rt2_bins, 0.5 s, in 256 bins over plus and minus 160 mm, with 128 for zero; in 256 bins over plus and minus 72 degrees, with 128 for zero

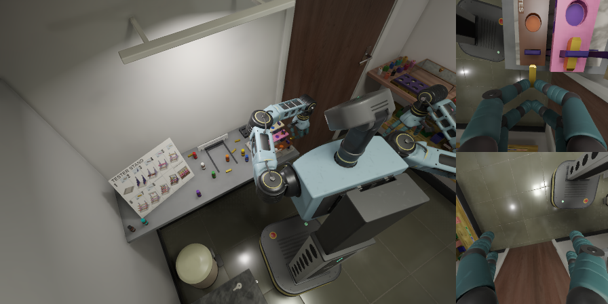R 193 -453 214, 0 1 -100, 2 100 1, 112, tips 19 -66 131, 19 66 131, -19 66 131, -19 -66 131. L 443 -103 80, 0 2 -100, 97 24 0, 4, tips 18 10 130, 19 -10 130, -19 -5 128, -19 5 129. Base. Camera -241 421 1061, 58 -11 -81, -29 -95 -8

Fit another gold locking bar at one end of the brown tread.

0 128 128 128 128 128 128 0 128 128 128 128 128 128 128 128 128 128 128 128 123 139 119 128 128 122 255 128 128 128 128 128 128 128 128 128 128 128 128 128 128 128
